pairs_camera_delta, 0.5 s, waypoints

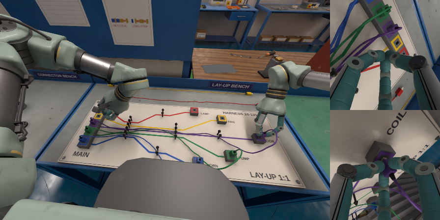R 406 96 524, -12 96 26, -4 26 -96, 10, tips 0 -9 143, 15 6 144, -13 5 144. L -244 16 529, -64 46 62, -76 -48 -43, 0, tips 0 8 147, 6 -4 147, -7 -3 147. Base. Camera 1341, 0 -66 -75

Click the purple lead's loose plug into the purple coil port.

R: position x=+0 y=-4 z=-2 rotation rx=+5.9 ry=+1.1 rz=-0.7 grip=+5 thumb thumb_x=+0 thumb_y=-3 thumb_z=+0 index index_x=+2 index_y=+1 index_z=+0 middle middle_x=-2 middle_y=+1 middle_z=+0 | L: position x=+0 y=+0 z=+0 thumb thumb_x=+0 thumb_y=-4 thumb_z=-2 index index_x=-5 index_y=+2 index_z=-3 middle middle_x=+5 middle_y=+3 middle_z=-3 | base forward=+0 left=+0 turn_left=+0.0
